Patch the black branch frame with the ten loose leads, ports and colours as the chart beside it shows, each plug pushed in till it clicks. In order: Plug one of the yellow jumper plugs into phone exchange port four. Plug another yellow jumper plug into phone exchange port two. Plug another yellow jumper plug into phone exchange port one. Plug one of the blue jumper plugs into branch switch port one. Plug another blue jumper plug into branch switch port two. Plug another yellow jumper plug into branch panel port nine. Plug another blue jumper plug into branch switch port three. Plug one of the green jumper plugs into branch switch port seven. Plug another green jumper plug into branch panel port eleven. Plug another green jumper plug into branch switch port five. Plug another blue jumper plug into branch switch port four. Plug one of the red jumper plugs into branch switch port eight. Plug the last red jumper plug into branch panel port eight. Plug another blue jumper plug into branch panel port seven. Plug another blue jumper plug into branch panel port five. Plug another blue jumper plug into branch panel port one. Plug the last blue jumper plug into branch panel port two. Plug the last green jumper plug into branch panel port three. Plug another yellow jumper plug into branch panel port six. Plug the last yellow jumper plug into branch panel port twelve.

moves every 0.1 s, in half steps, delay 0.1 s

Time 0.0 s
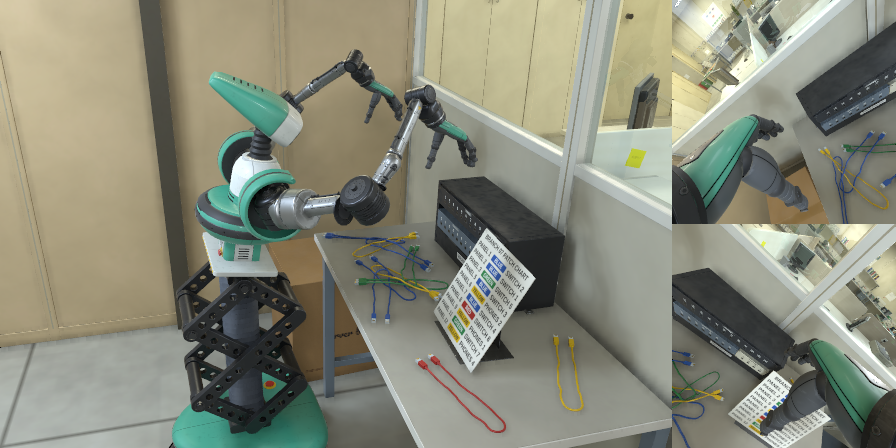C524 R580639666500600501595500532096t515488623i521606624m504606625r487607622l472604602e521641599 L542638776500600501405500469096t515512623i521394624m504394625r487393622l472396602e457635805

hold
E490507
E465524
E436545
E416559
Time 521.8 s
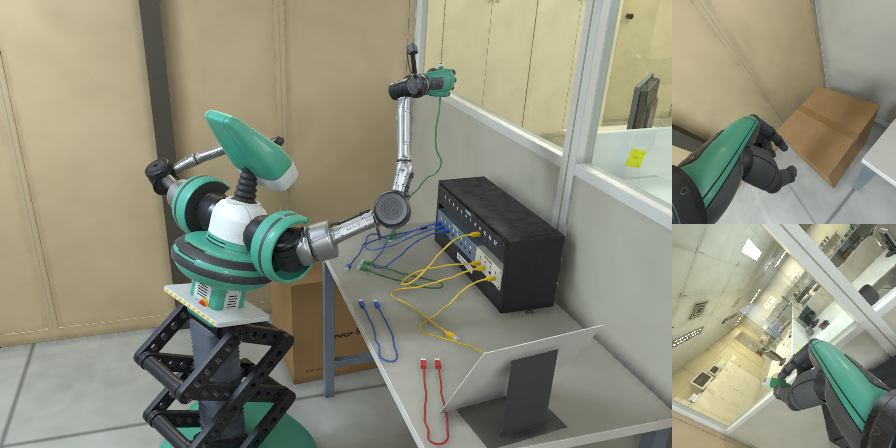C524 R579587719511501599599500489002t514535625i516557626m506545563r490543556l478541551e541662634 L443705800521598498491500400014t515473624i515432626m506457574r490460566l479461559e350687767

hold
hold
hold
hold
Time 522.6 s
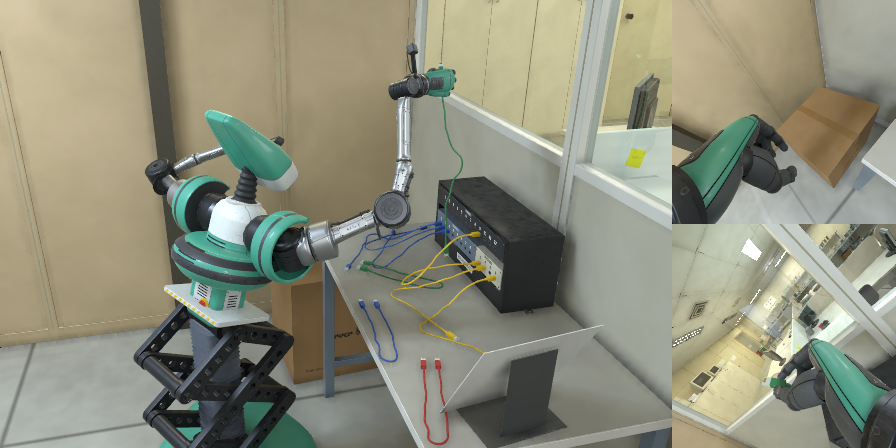C524 R579587719511501599599500489002t514535624i516557626m506545563r490543556l478541551e541662634 L443705800521598498491500400014t515473624i515432626m506457574r490460566l479461559e350687767

hold
hold
hold
hold
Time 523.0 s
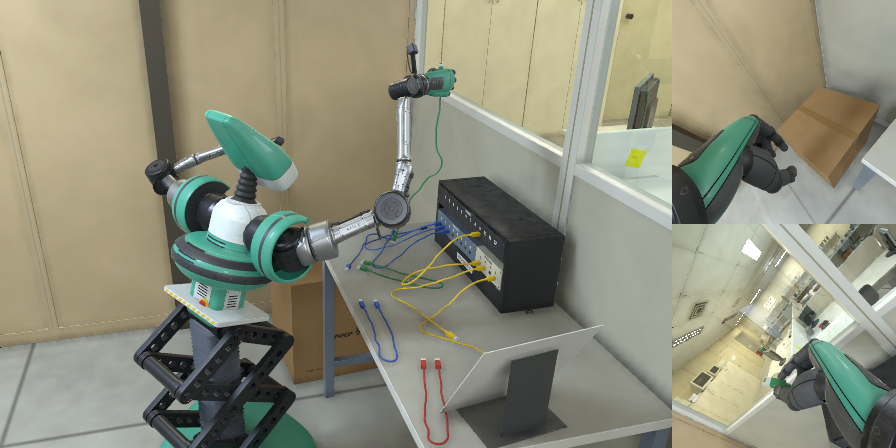C524 R579587719511501599599500489002t514535625i516557626m506545563r490543556l478541551e541662634 L443705800521598498491500400014t515473624i515432626m506457574r490460566l479461559e350687767

hold
hold
hold
hold
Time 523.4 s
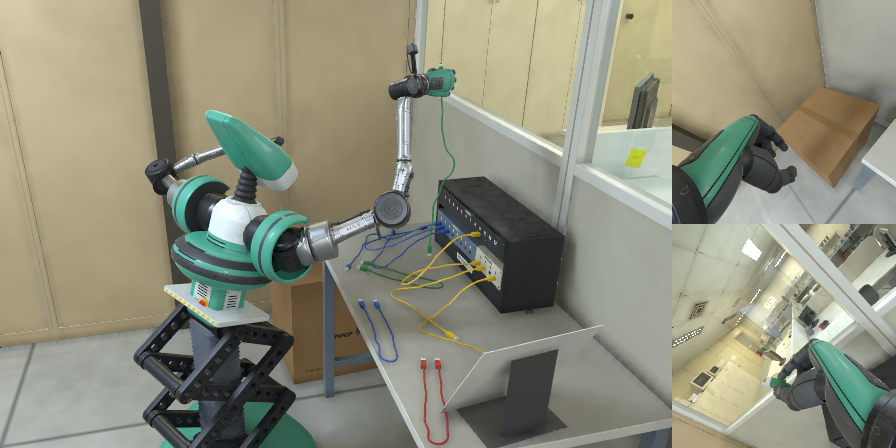C524 R579587719511501599599500489002t514535624i516557626m506545563r490543556l478541551e541662634 L443705800521598498491500400014t515473624i515432626m506457574r490460566l479461559e350687767

hold
hold
hold
hold
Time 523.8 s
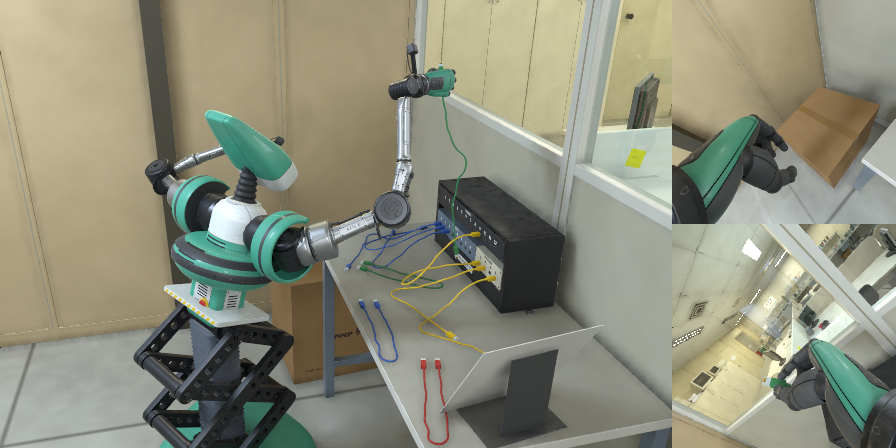C524 R579587719511501599599500489002t514535624i516557626m506545563r490543556l478541551e541662634 L443705800521598498491500400014t515473624i515432626m506457574r490460566l479461559e350687767

hold
hold
hold
hold
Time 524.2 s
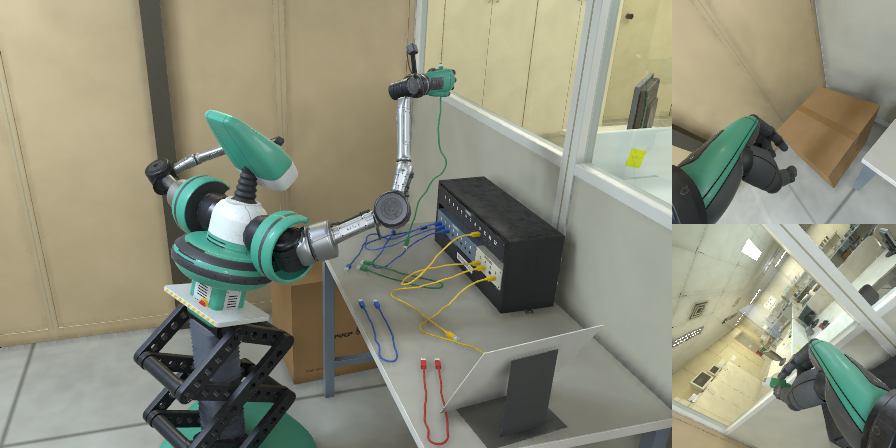C524 R579587719511501599599500489002t514535625i516557626m506545563r490543556l478541551e541662634 L443705800521598498491500400014t515473624i515432626m506457574r490460566l479461559e350687767

hold
hold
hold
hold
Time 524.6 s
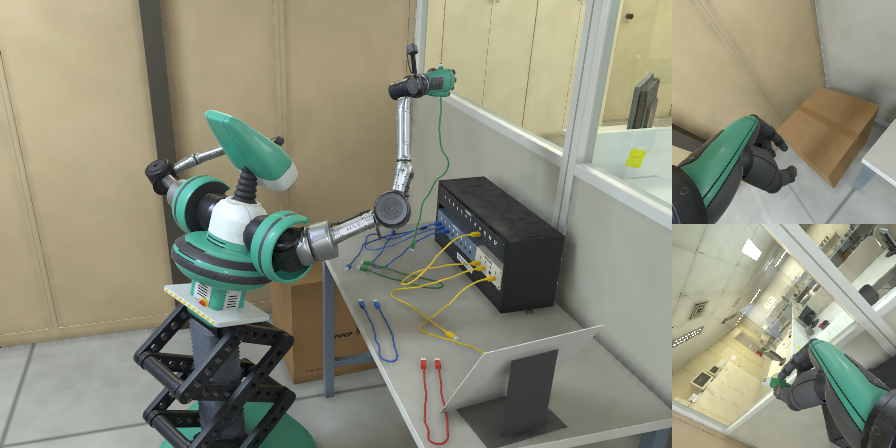C524 R579587719511501599599500489002t514535625i516557626m506545563r490543556l478541551e541662634 L443705800521598498491500400014t515473624i515432626m506457574r490460566l479461559e350687767

hold
hold
hold
hold
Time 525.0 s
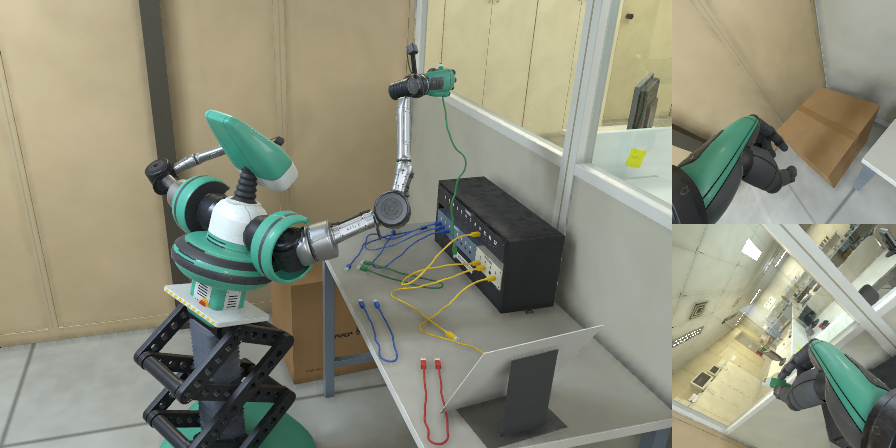C524 R579587719511501599599500489002t514535624i516557626m506545563r490543556l478541551e541662634 L443705800521598498491500400014t515473624i515432626m506457574r490460566l479461559e350687767

hold
hold
hold
hold
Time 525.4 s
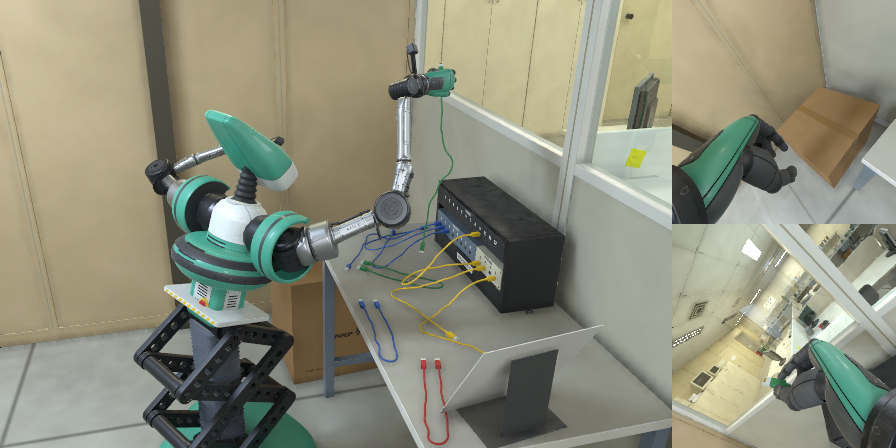C524 R579587719511501599599500489002t514535625i516557626m506545563r490543556l478541551e541662634 L443705800521598498491500400014t515473624i515432626m506457574r490460566l479461559e350687767

hold
hold
hold
hold
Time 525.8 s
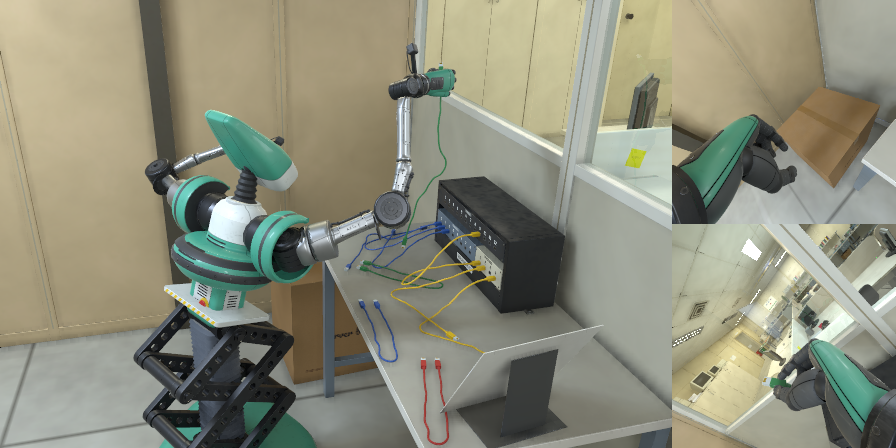C524 R579587719511501599599500489002t514535625i516557626m506545563r490543556l478541551e541662634 L443705800521598498491500400014t515473624i515432626m506457574r490460566l479461559e350687767

hold
hold
hold
hold
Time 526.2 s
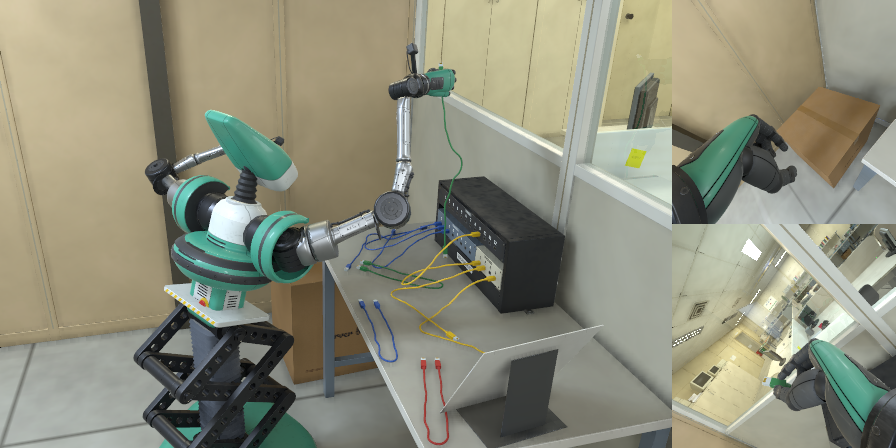C524 R579587719511501599599500489002t514535624i516557626m506545563r490543556l478541551e541662634 L443705800521598498491500400014t515473624i515432626m506457574r490460566l479461559e350687767

hold
hold
hold
hold
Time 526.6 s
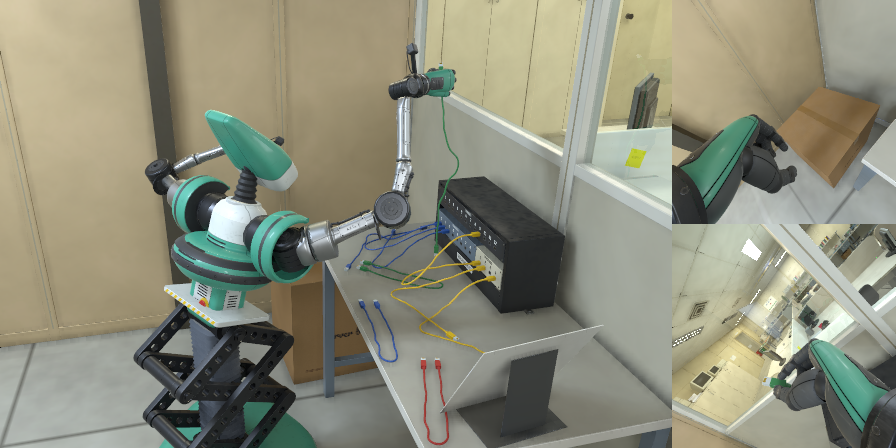C524 R579587719511501599599500489002t514535625i516557626m506545563r490543556l478541551e541662634 L443705800521598498491500400014t515473624i515432626m506457574r490460566l479461559e350687767

hold
hold
hold
hold
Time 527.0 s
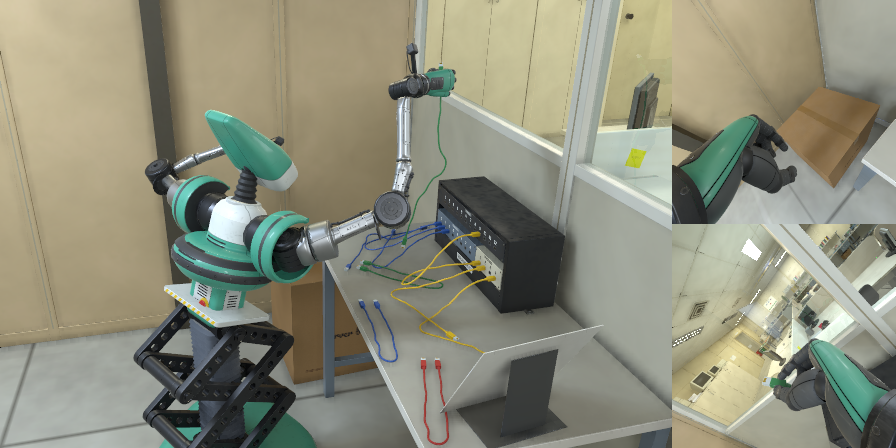C524 R579587719511501599599500489002t514535625i516557626m506545563r490543556l478541551e541662634 L443705800521598498491500400014t515473624i515432626m506457574r490460566l479461559e350687767

hold
hold
hold
hold
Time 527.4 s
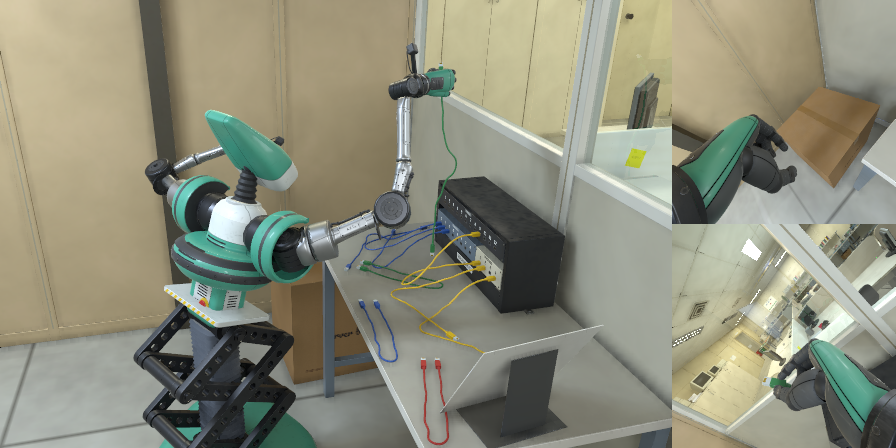C524 R579587719511501599599500489002t514535625i516557626m506545563r490543556l478541551e541662634 L443705800521598498491500400014t515473624i515432626m506457574r490460566l479461559e350687767

hold
hold
hold
hold
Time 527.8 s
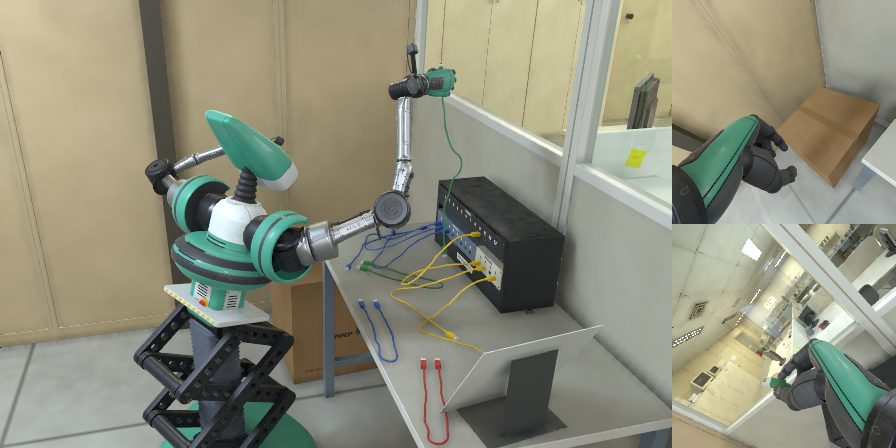C524 R579587719511501599599500489002t514535625i516557626m506545563r490543556l478541551e541662634 L443705800521598498491500400014t515473624i515432626m506457574r490460566l479461559e350687767

hold
hold
R494500503
R489500509
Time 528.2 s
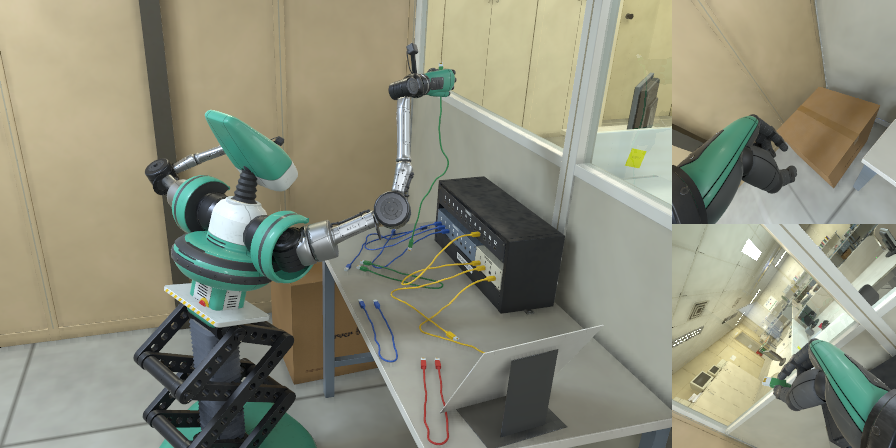C524 R579587719511501599599500489002t514535625i516557626m506545563r490543556l478541551e541662634 L443705800521598498491500400014t515473624i515432626m506457574r490460566l479461559e350687767

R480502514
R476502518
R469502523
R462502527
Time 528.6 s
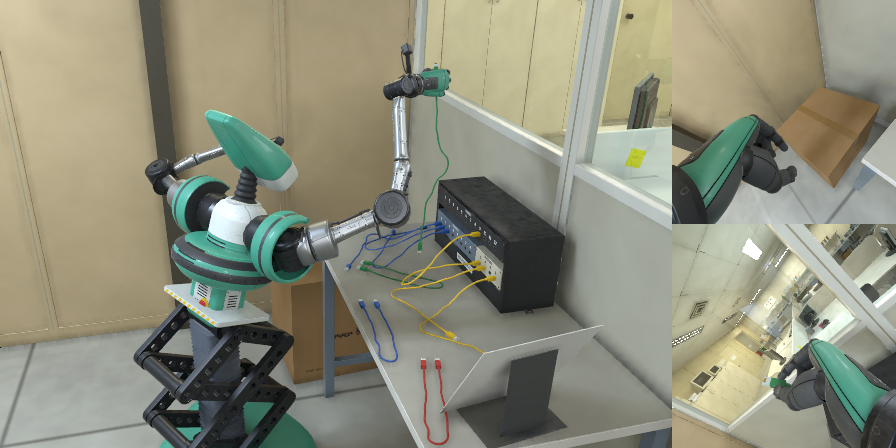C524 R575588722511501599599500489002t514535625i516557626m506545563r490543556l478541551e541662635 L443705800521598498491500400014t515473624i515432626m506457574r490460566l479461559e350687767

R453504533499498501500
R448506538
R439506544
R435506548500498503500
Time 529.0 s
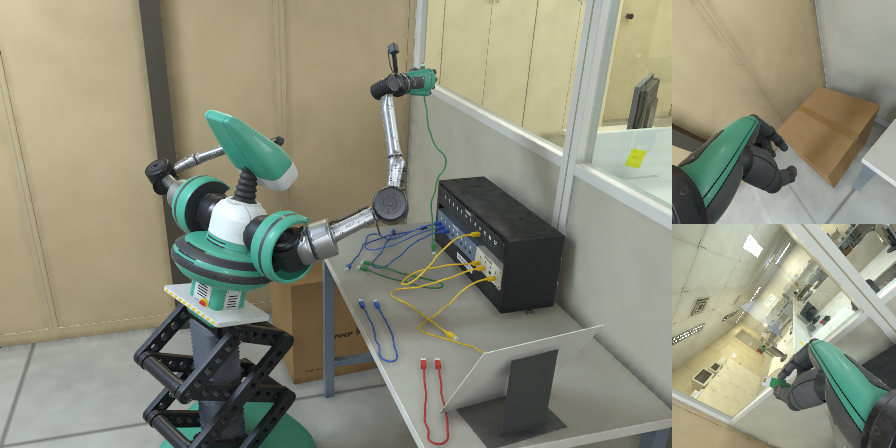C524 R565589729510502599599501489002t514535625i516557626m506545563r490543556l478541551e540661638 L443705800521598498491500400014t515473624i515432626m506457574r490460566l479461559e350687767

R427506554
R421508559
R412508565499498501500
R408508567499498504500
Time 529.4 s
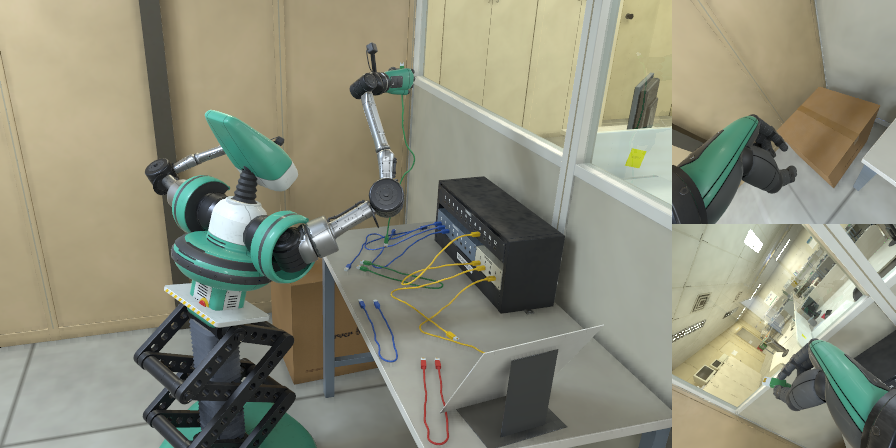C524 R550590741510502600600502490002t514535625i516557626m506545563r490543556l478541551e537658646 L443705800521598498491500400014t515473624i515432626m506457574r490460566l479461559e350687767

R407510568
R407510568
R411510567499498501500
R415508562
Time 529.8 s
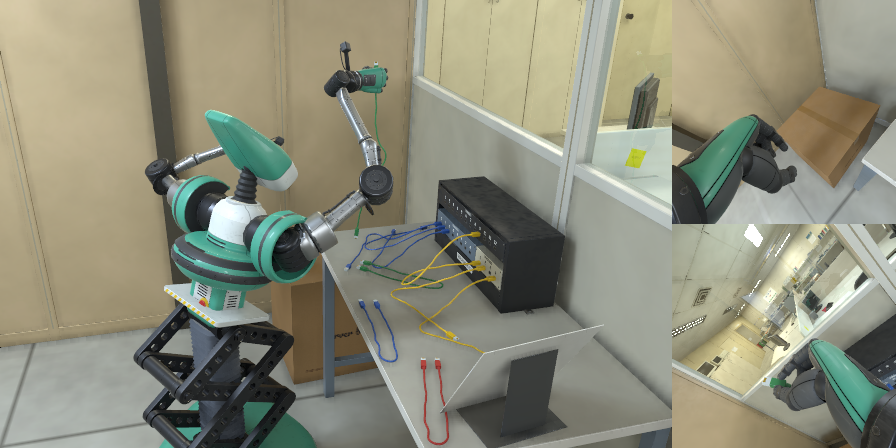C524 R531593755509503600600504491002t514535625i516557626m506545563r490543556l478541551e530653657 L443705800521598498491500400014t515473624i515432626m506457574r490460566l479461559e350687767

R424506554500498503500e456474541
R431506550e456466524
R439506544e456460513
R445506538499500501500e458468514
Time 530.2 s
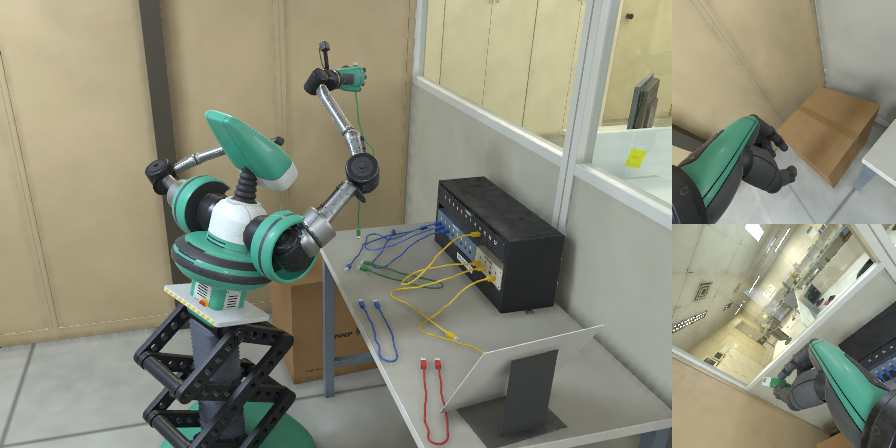C524 R515594767508503600600506492002t514535624i516557626m506545563r490543556l478541551e521648666 L443705800521598498491500400014t515473624i515432626m506457574r490460566l479461559e350687767

R453504533e463482520
R459504530499498501500
R466502526
R472502520
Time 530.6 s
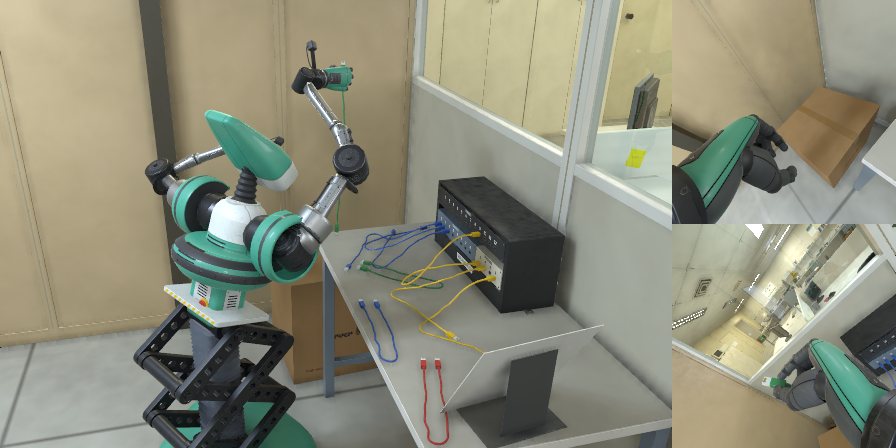C524 R506596774507504600600507493002t514535625i516557626m506545563r490543556l478541551e514643669 L443705800521598498491500400014t515473624i515432626m506457574r490460566l479461559e350687767

R479500513
R486500509
R493500504
hold
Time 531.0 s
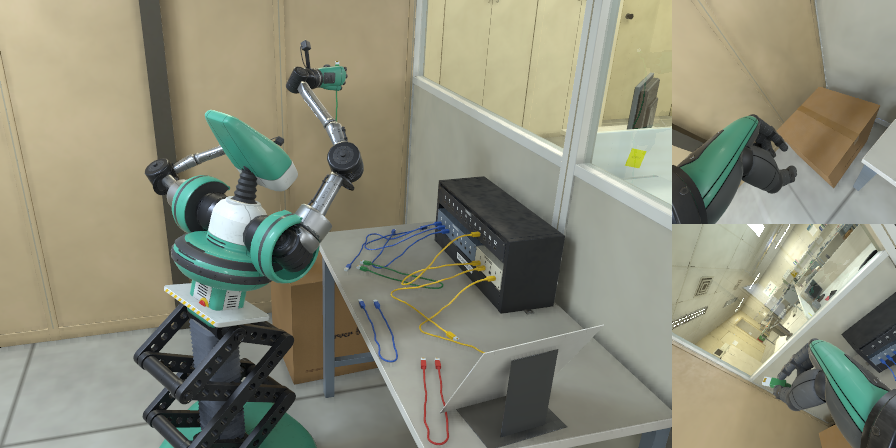C524 R502596776507504600600507493002t514535625i516557626m506545563r490543556l478541551e510642672 L443705800521598498491500400014t515473624i515432626m506457574r490460566l479461559e350687767

hold
hold
hold
hold
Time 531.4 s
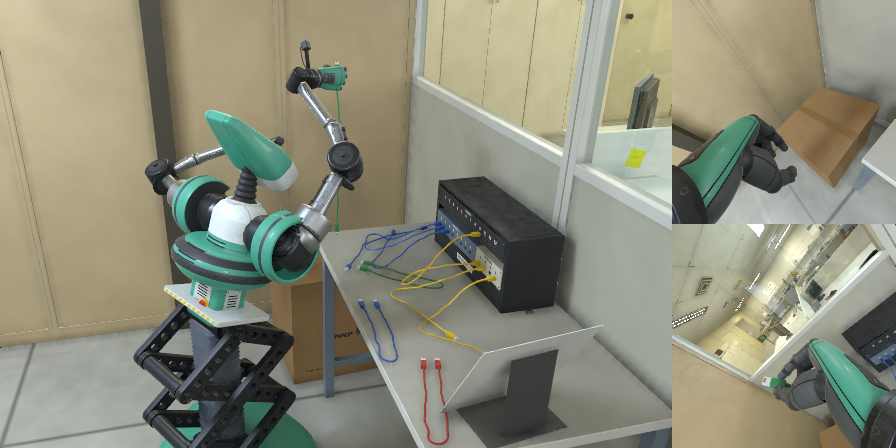C524 R502596777507504600600507493002t514535624i516557626m506545563r490543556l478541551e509642673 L443705800521598498491500400014t515473624i515432626m506457574r490460566l479461559e350687767

hold
hold
hold
hold
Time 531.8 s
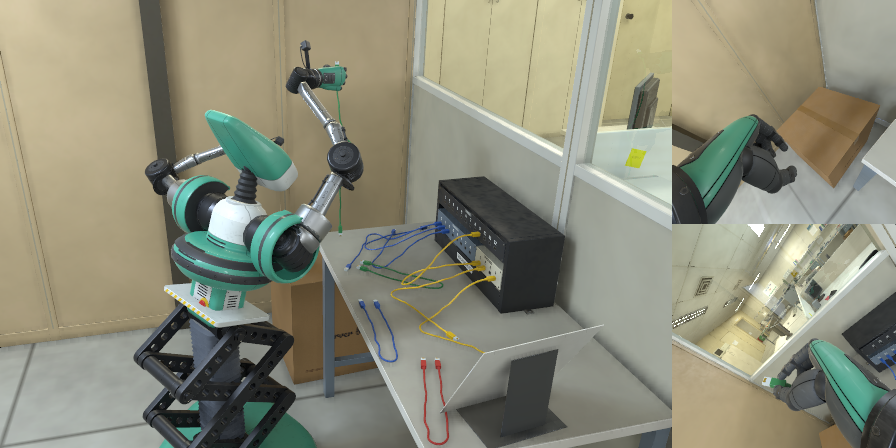C524 R502596777507504600600507493002t514535625i516557626m506545563r490543556l478541551e509642672 L443705800521598498491500400014t515473624i515432626m506457574r490460566l479461559e350687767

hold
hold
hold
hold
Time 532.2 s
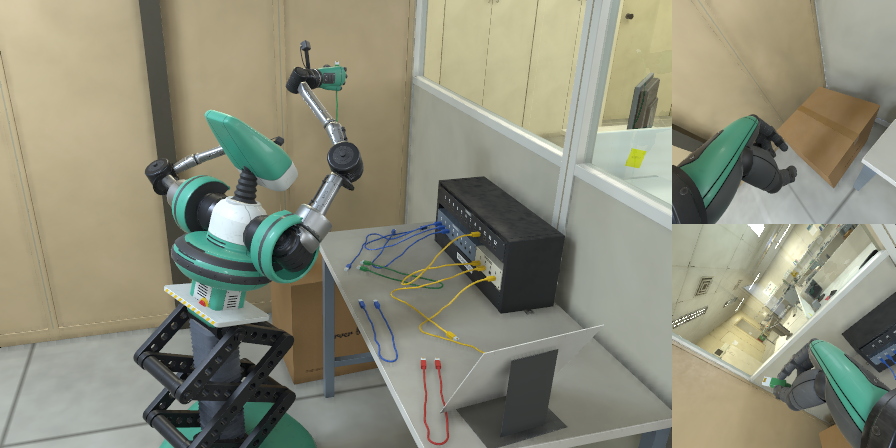C524 R502596777507504600600507493002t514535625i516557626m506545563r490543556l478541551e509642673 L443705800521598498491500400014t515473624i515432626m506457574r490460566l479461559e350687767

hold
hold
hold
hold
